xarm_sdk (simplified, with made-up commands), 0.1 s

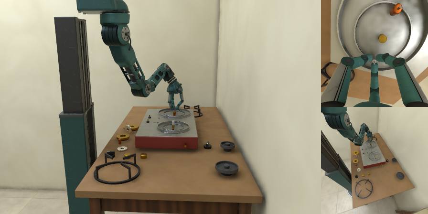R 381 366 106, 0 0 -100, -96 27 0, 12, tips 0 -15 152, 11 6 153, -13 8 152. Base. Camera 229 -1298 527, 4 97 -24, 100 -4 -1
arm.set_servo_cartesian([380.7, 366.3, 106.0, 179.8, 0.0, -105.7])
arm.set_gripper_position(69)
arm.move_thumb(0.0, -14.8, 152.3)
arm.move_index(11.2, 6.5, 152.7)
arm.move_middle(-13.2, 7.6, 152.0)
base.move(0.0, 0.0, 0.0)

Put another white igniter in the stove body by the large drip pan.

arm.set_servo_cartesian([382.2, 359.5, 129.8, 179.8, 0.0, -105.7])
arm.set_gripper_position(106)
arm.move_thumb(0.0, -18.1, 152.4)
arm.move_index(15.2, 8.5, 152.7)
arm.move_middle(-15.9, 9.4, 152.0)
